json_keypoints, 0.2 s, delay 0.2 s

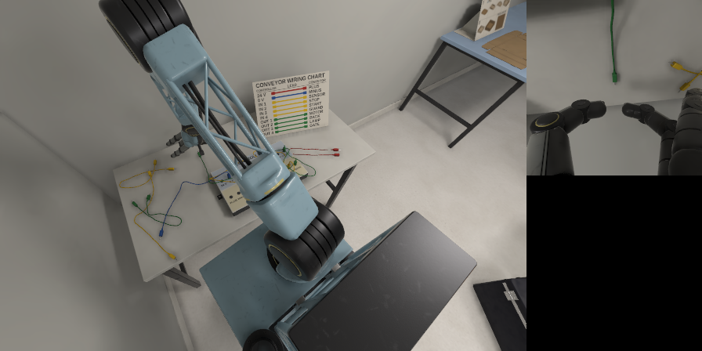R 769 -10 117, 41 -3 -91, 26 96 8, 24, tips 0 -25 158, 30 120 161, 0 22 160, -30 124 157. Base. Head -37 58. Camera -5 161 971, 43 -32 -85, -60 -80 0
{"arm": {"points": [720.6, -6.0, 226.4, 763.9, -31.0, 115.1, 775.0, 11.1, 118.6], "thumb": [0.0, -24.7, 157.8], "index": [30.3, 119.9, 161.3], "middle": [0.0, 22.3, 159.8], "ring": [-30.3, 124.4, 157.2]}, "base": [0.0, 0.0, 0.000], "head": [-0.646, 1.009]}

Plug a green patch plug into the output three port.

{"arm": {"points": [739.8, 3.7, 153.2, 781.1, -22.7, 41.4, 794.2, 19.2, 45.0], "thumb": [0.0, -25.1, 158.2], "index": [30.3, 122.6, 158.5]}}
